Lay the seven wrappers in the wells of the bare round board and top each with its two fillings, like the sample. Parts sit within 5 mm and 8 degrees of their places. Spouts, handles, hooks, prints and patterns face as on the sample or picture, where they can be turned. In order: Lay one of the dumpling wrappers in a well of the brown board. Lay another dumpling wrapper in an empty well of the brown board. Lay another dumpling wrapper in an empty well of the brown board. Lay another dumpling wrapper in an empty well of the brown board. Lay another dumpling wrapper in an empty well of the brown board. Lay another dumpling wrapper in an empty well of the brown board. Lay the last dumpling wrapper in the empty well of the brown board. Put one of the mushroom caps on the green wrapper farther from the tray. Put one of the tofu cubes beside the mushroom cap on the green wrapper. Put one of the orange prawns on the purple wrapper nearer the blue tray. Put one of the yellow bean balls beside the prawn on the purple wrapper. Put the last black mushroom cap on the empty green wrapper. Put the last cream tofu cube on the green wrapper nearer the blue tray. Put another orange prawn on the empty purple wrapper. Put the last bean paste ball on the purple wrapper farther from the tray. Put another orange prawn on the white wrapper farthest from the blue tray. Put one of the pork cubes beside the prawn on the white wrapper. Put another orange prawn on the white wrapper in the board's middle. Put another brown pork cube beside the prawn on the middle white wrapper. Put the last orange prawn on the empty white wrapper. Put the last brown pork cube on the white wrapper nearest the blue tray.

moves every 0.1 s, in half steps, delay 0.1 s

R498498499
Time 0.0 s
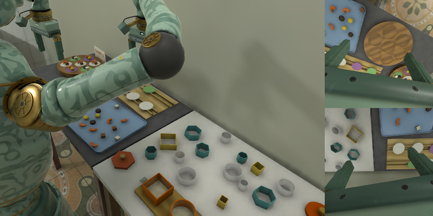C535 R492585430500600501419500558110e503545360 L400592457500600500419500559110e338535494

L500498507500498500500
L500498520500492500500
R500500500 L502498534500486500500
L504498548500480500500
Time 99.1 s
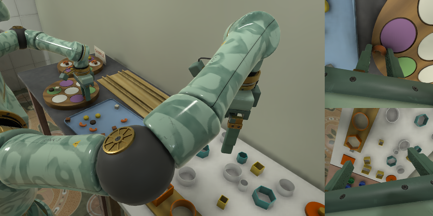C535 R541585350500600500513500599110e496552297 L421649470500600500442500581028e353590493

L496498499499504502500
hold
L500498500500500500500
hold
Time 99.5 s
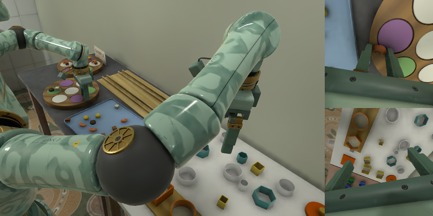C535 R541585350500600500513500599110e496552297 L420648469499600500443500582028e352590493

L496498499501504498500
L490500500501510498500
L482500501500522500500
L473498502500534500500
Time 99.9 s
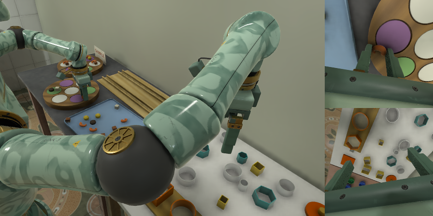C535 R541585350500600500513500599110e496552297 L418648470500600500451500587028e350590493

L466498502500544500500
L460498503500550500500
L463498502499546502500
L469498501499538502496
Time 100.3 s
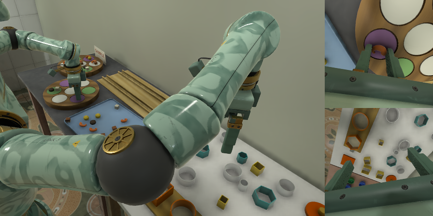C535 R540585350500600500513500599110e496552297 L411648470500600500483500598029e342591493

L480498500500526500509
L487498500500514500497
L493500500500506500500
hold
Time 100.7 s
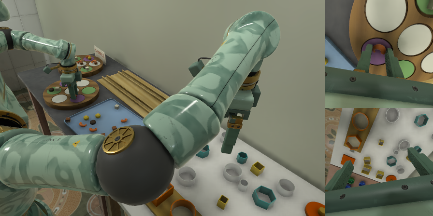C535 R541585350500600500513500599110e496552297 L408648470500600500496500600026e339591493

hold
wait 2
L501502498500496500500
L503504500500494500500
hold
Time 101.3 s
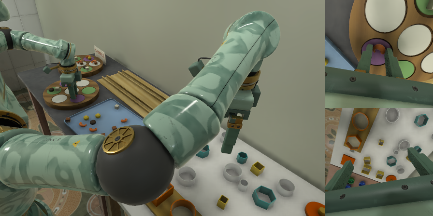C535 R540585350500600500513500599110e496552297 L408648470500600500494500600026e339591493

L500506500500498500512
hold
hold
hold
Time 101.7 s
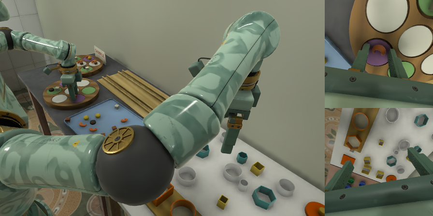C535 R541585350500600500513500599110e496552297 L408649470500600500493500600038e339592493

hold
hold
hold
L501480498
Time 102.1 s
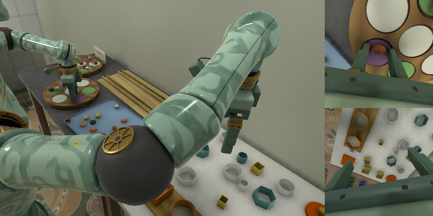C535 R541585350500600500513500599110e496552297 L408649470500600500493500600038e339592493

L503462492
L519464469
L538478443500500500492
L553490420
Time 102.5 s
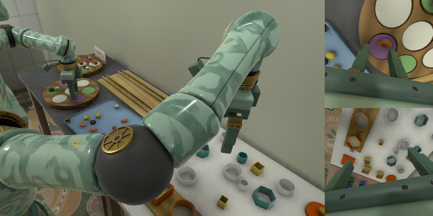C535 R540584350500600500513500599110e496552297 L412642464500600500493500600038e346588493

L561498406
L560510408500498500500
L553520417
L539528439
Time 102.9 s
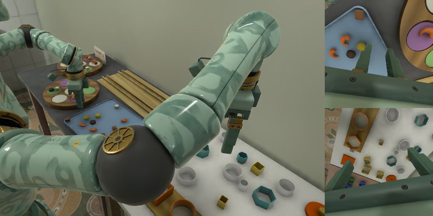C535 R541585350500600500513500599110e496552297 L425644445500600500492500600030e369588491

L525530461
L512518481
hold
L498500499
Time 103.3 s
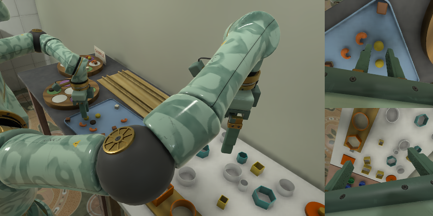C535 R541585350500600500513500599110e496552297 L428648440500600500492500600030e375590488

hold
L498502499
L500510500500502500500
L499518502
L499520502500502500500
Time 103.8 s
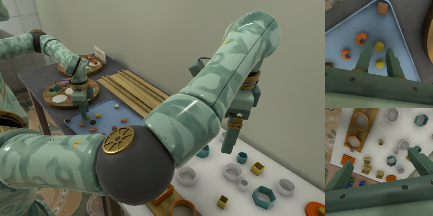C535 R541585350500600500513500599110e496552297 L428650440500600500493500600030e375592488

L498520499
L498516499
L500510500
hold
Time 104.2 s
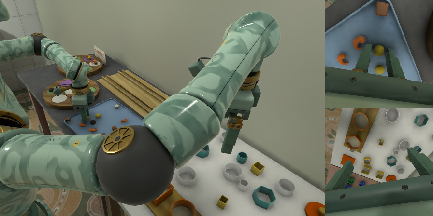C535 R541585350500600500513500599110e496552297 L428654440500600500493500600030e374595488

hold
L498498499500500500497
L498498499500500500496
L500500500
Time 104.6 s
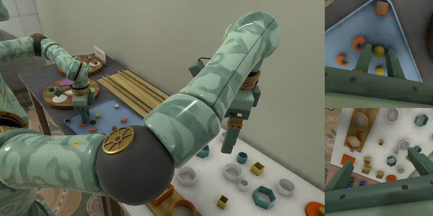C535 R541585350500600500513500599110e496552297 L428654440500600500493500600026e374595488

L500500500500500500497
hold
L498498499500500500497
hold
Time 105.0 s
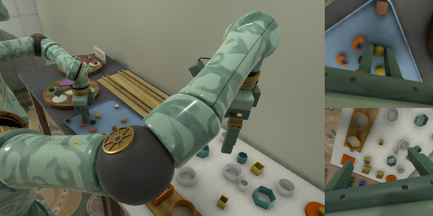C535 R541585350500600500513500599110e496552297 L428654440500600500493500600021e374595488

hold
hold
hold
L500480500
L499460502
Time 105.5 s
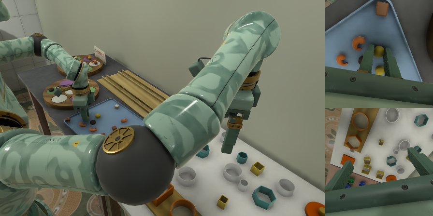C535 R541585350500600500513500599110e496552297 L428653440500600500493500600020e374594488

L493442515
L483438535
L466454567500498500500
L456476595e406496521
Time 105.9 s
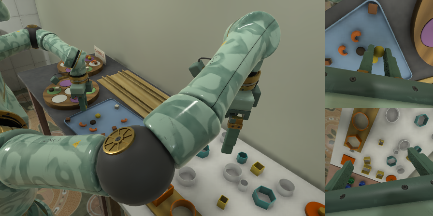C535 R541585350500600500513500599110e496552297 L425641448500600500493500600020e367585491

L451496604500496500500
L456508595
L466512572502498501500
L476514547
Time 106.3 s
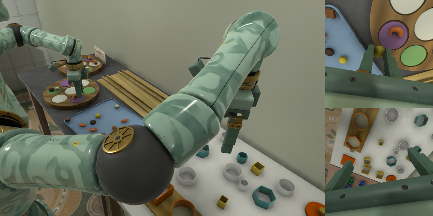C535 R540585350500600500513500599110e496552297 L416642467500600500491501600020e348588493

L488510526
hold
hold
hold
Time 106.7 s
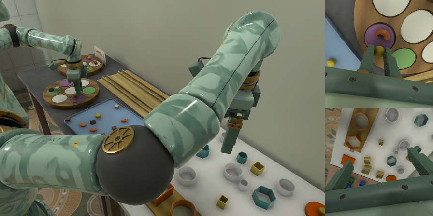C535 R541585350500600500513500599110e496552297 L414643471500600500491500600020e346588493

hold
L498508499
L500518497500502500500
L500520497
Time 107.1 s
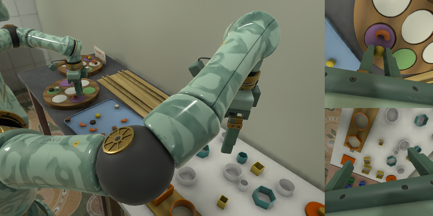C535 R541585350500600500513500599110e496552297 L414645471500600500491500600020e346589493

L498518499
L498514499
L500508500500500500507
L500504500
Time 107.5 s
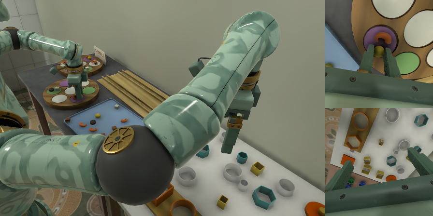C535 R541585350500600500513500599110e496552297 L414648470500600500492500600023e346591493

hold
hold
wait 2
L498482499
L501468496
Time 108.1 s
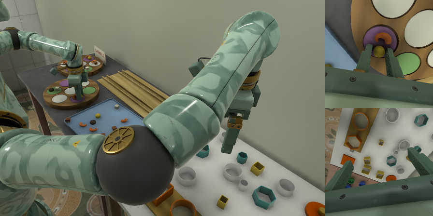C535 R541585350500600500513500599110e496552297 L414649470500600500492500600027e346591493

L513466477501496498500
L528474453501492498504
L541484433500486500500
L552492419500480500500
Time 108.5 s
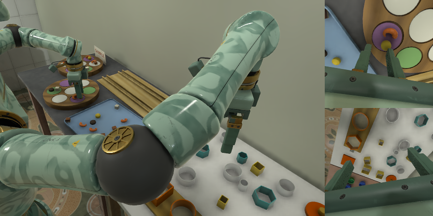C535 R540585350500600500513500599110e496552297 L418642464500600500488500599031e355587493

L557498408500476500500
L557502405498474499500
L551514413498474499500e592504472
L543524427498476499500e579514469
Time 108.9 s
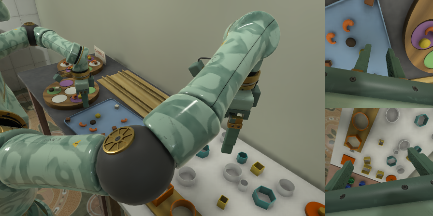C535 R541585350500600500513500599110e496552298 L430642444500600500470500595031e376585488

L531528446498482499500e554518476
L520524467498488499500
L509516484
hold
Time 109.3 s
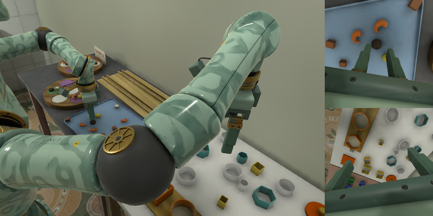C535 R541585350500600500513500599110e496552297 L436648434500600500459500591031e385588484

L498500499501500498500
L497498500
L500498500500500500500
L500498500
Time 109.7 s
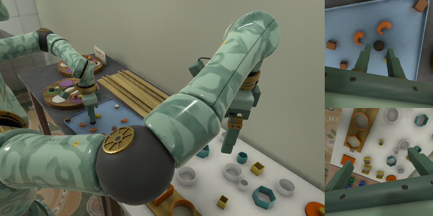C535 R541585350500600500513500599110e496552297 L436648434500600500458500591031e385588484

L498500499
L499510502500502500500
L499520502
L500524500500502500500
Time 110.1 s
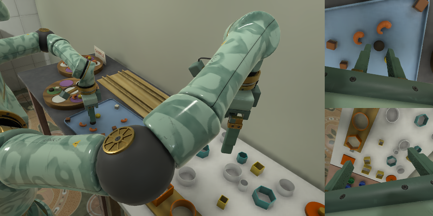C535 R541585350500600500513500599110e496552297 L436650434500600500459500591031e384589484

L500522500
L500514500
L498510499
hold
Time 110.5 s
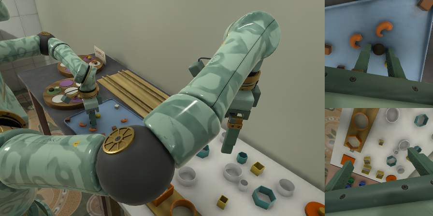C535 R541585350500600500513500599110e496552297 L436654434500600500460500592031e384592484

hold
L500498500500500500497
L500498500500500500496
hold
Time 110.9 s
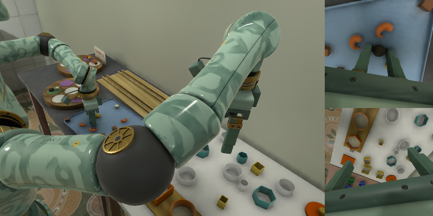C535 R541585350500600500513500599110e496552297 L436654434500600500460500592027e384592484

L498500499500500500497
hold
L498500499500500500497
hold
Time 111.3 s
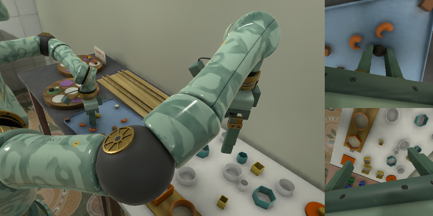C535 R541585350500600500513500599110e496552297 L436655434500600500460500592024e384592484

hold
hold
hold
L499480502
L498462503
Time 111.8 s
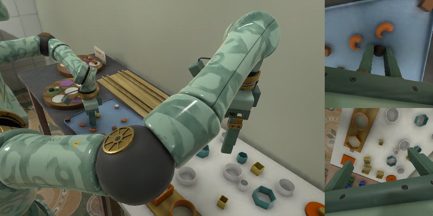C535 R541585350500600500513500599110e496552297 L436654434500600500460500592022e384591484

L494446511
L488440529
L475452559e446476524
L463472588500498500500
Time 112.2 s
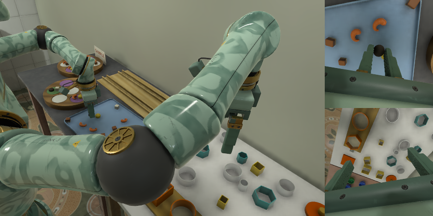C535 R541585350500600500513500599110e496552297 L435643439500600500460500592022e378584487

L456490607
L454498616500498500500
L453500618
L453500615502498501500
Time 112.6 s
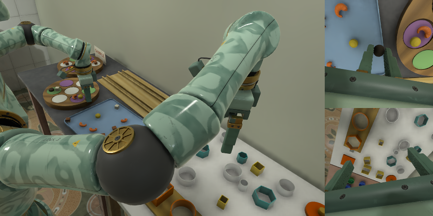C535 R541585350500600500513500599110e496552297 L426641462501600499458501591022e357585493

L456504605
L464510591500498500500
L474514568
L480514545502498501500
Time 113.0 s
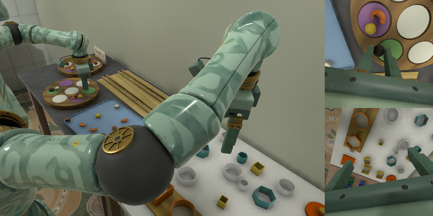C535 R541585350500600500513500599110e496552297 L417642484500600499457501590022e345586493

L490508523
hold
hold
hold
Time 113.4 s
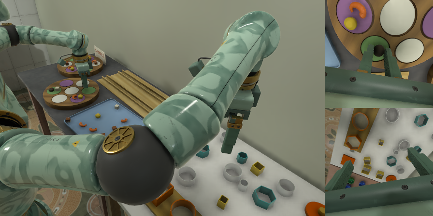C535 R541585350500600500513500599110e496552297 L416644488500600500457500590022e344587493

hold
L498508499501502498500
L500516497501504498500
L500518497
